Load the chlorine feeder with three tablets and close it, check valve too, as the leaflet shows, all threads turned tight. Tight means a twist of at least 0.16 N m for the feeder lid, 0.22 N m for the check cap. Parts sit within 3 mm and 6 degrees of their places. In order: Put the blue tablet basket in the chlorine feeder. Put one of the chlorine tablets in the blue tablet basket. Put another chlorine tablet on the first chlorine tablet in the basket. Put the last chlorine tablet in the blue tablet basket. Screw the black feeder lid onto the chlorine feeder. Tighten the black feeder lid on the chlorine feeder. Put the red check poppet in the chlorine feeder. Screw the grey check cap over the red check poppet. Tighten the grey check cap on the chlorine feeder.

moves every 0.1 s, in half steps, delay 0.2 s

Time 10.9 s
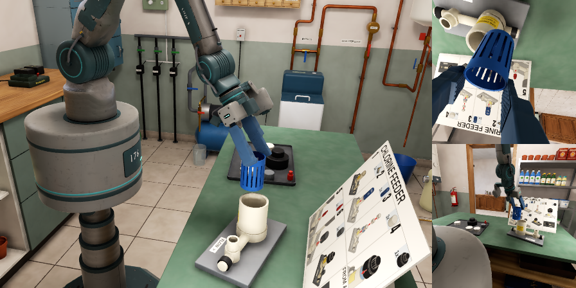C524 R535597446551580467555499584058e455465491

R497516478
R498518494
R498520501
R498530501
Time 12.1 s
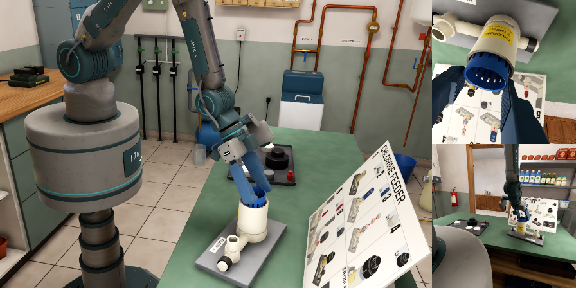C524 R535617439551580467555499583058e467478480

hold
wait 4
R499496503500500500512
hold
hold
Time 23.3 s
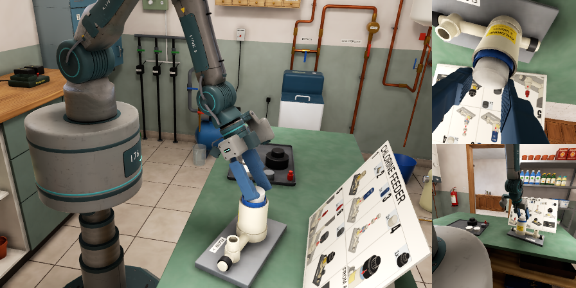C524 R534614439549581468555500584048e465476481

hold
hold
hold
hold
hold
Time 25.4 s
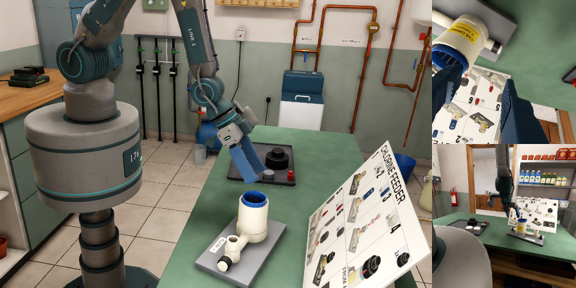C524 R533615467557581486522501598063e465473489

R489538624502452500500
R491540624502452498503
R490540624502452498500
R489536624500452500500
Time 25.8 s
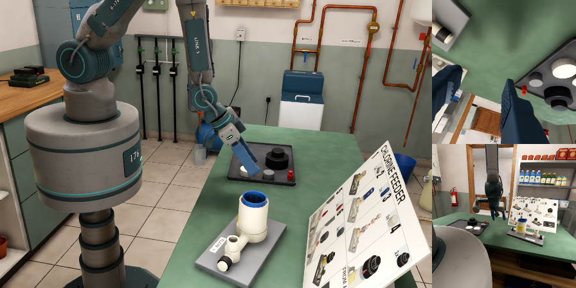C524 R531623494559581507487500599065e473477495

R486534624500452500500
R487532624502452501500
R487528621503454499500
R488524607503458499500
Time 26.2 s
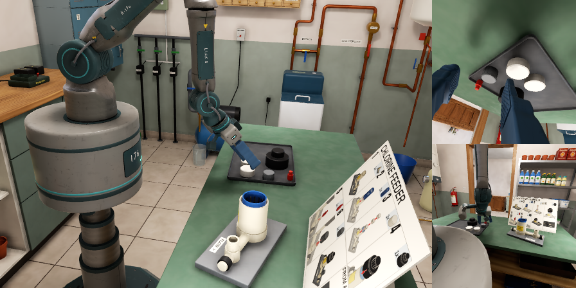C524 R529631520552581527454501589066e481484505

R489520591500464500503
R492512564500474500500
R495506540503484500500
R496502519
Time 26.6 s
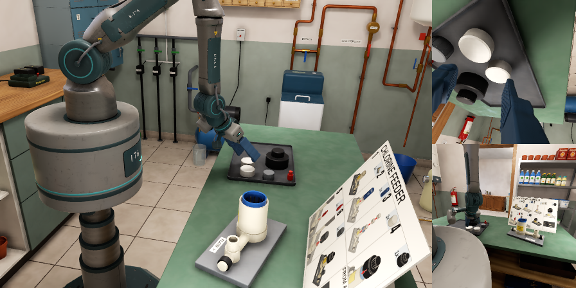C524 R527635539544581539433501574069e485488514

hold
hold
hold
hold
hold
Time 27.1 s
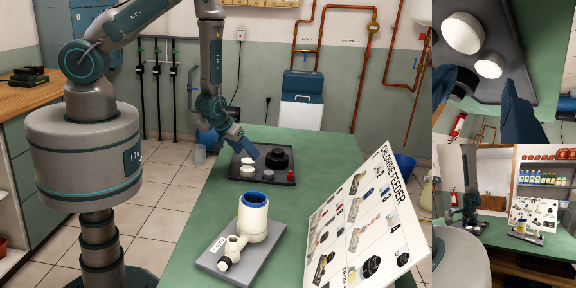C524 R527636542543580541431500572069e486489515

hold
hold
R497498497
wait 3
R506504506
R514512511
R519522513
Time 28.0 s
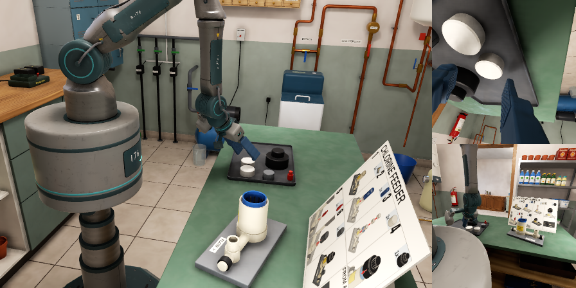C524 R527636541543580541431500572069e487490515

R516526510
R511522506
R507516501
R501510499
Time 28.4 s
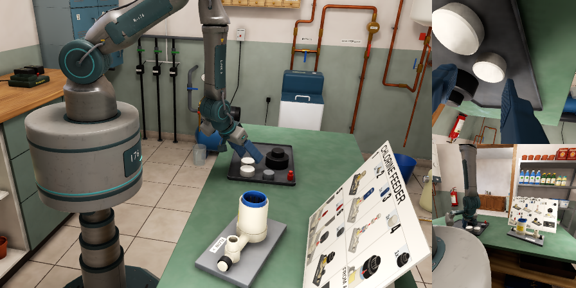C524 R531641544543580541431500572069e490495517

R499502499
hold
R497496500499500499470
hold
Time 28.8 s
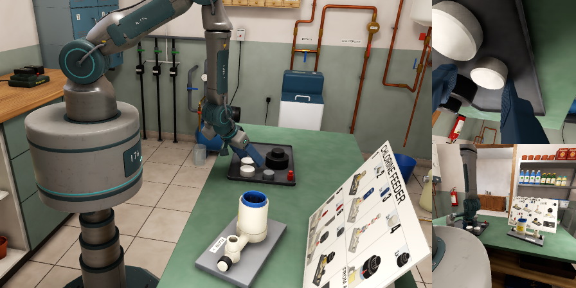C524 R532643544543580541431500572069e491496517

hold
R499498499
hold
hold
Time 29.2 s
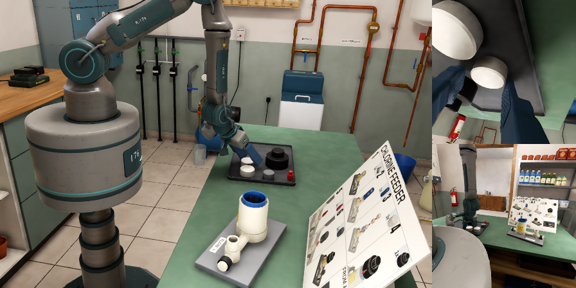C524 R531643544543580541431501572049e491496517

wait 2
R497482500
R499462496
R500446472500508500500
R501440445500520500500
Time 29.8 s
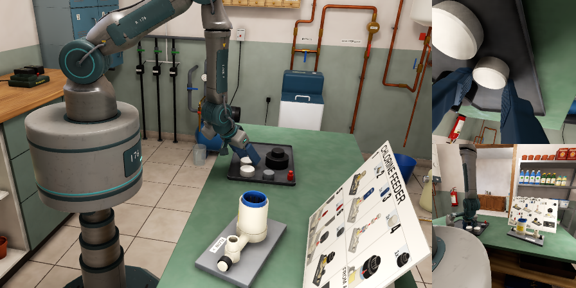C524 R531641544543580541431500572049e489493517

R503450409500534500500
R507462385500544500500
R507466372501548498500
R506462370500548500500
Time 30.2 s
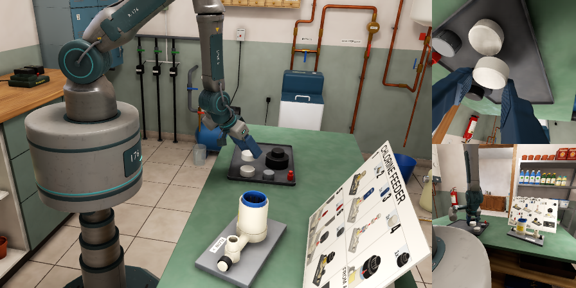C524 R532630530550580532445500584049e481484508

R506458372498548499500
R505454374498550499500
R504452376498550499500
R504452377500548500500
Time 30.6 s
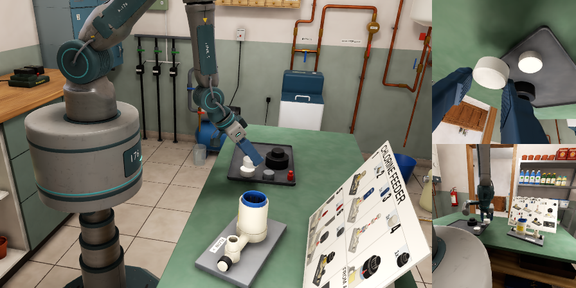C524 R534622502558580514478500597049e473477498

R505454376498548500500
R504456372498550500500
R505460373498550500500
R504464375498548500500
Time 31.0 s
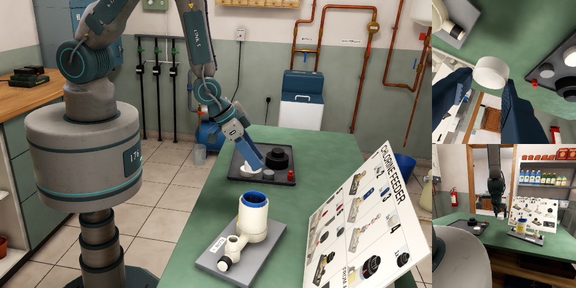C524 R535613475559580493513499599049e464471492

R502468387498544501500
R500474404498538501500
R501480431500526500500
R502488458499516498500
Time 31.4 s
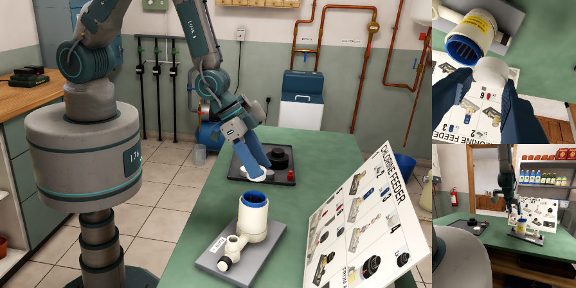C524 R536606450553581473545499589049e460470487

R500492481497508499500
hold
R498496501
hold
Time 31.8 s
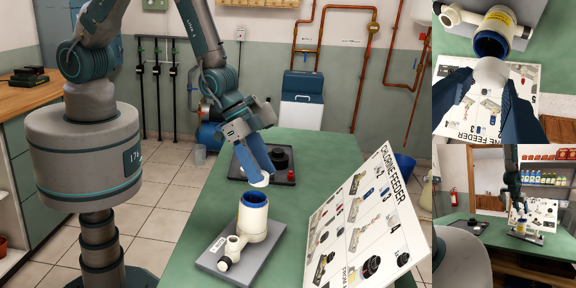C524 R536604441550580468555500584049e460470486

R497500499
R495508496
R492516491
R488526489
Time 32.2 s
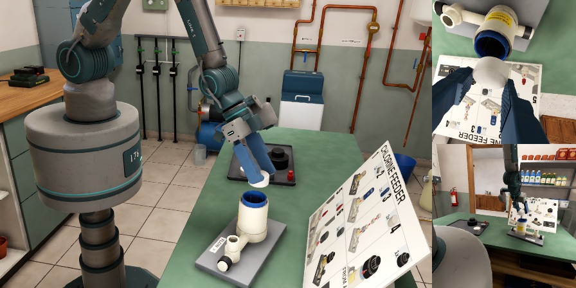C524 R536605441550580468555500584049e461471485

R488532489
R493528493
R496520498
R497512502
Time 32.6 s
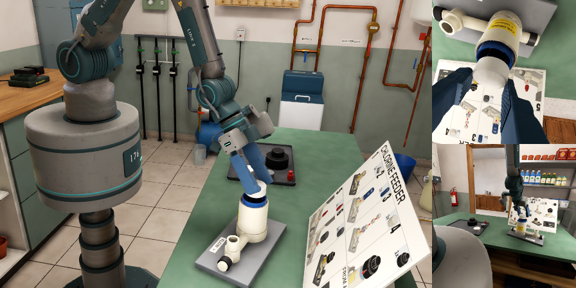C524 R534612438550580468554500584049e464475481

R497510502
hold
hold
hold
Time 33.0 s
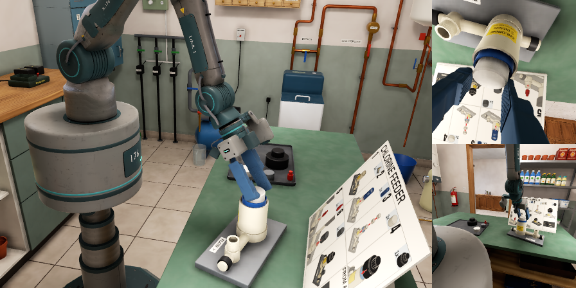C524 R534615438550580468555500584049e466477480

hold
hold
R498496504
R499496506
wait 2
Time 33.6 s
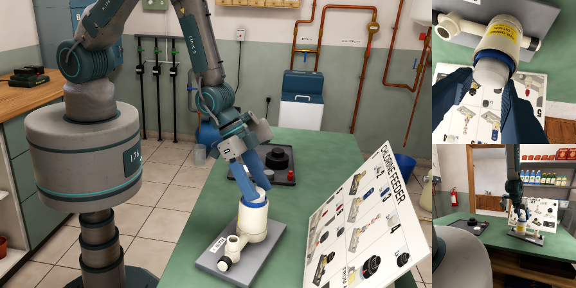C524 R534614439550580468555500584049e465476481

hold
R498498501500500500511
hold
hold
hold
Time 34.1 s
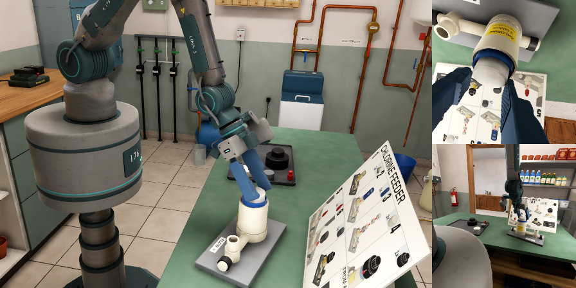C524 R534615439550580468555500584060e466476481

R498496504
R500496507
R502496506
hold
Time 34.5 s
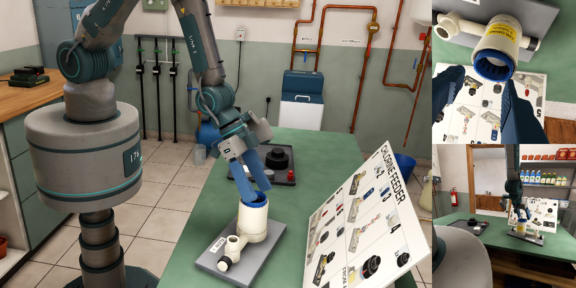C524 R535614439550580468555500584060e466476481

hold
hold
R497482507
R496468517500498500500
R495478548500492500500
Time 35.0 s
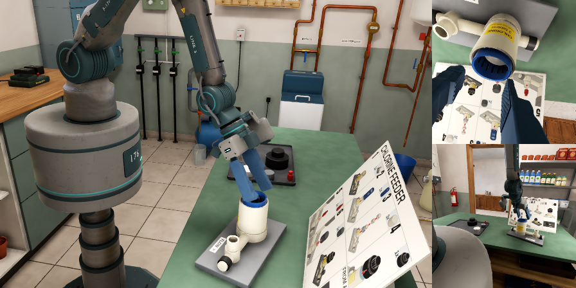C524 R535614439550580468555500584060e465476482

R494500580500484500503
R495516604500480500500
R493526619500478500504
R492532625500476500500
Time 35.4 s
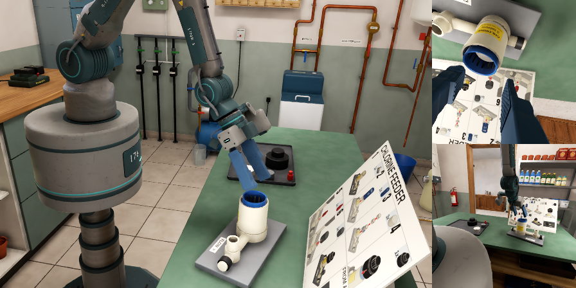C524 R534612451552580472548500588061e465473488

R493536622500474500500
R493540621500474500500
R493544621502476499503
R492544621502476499500
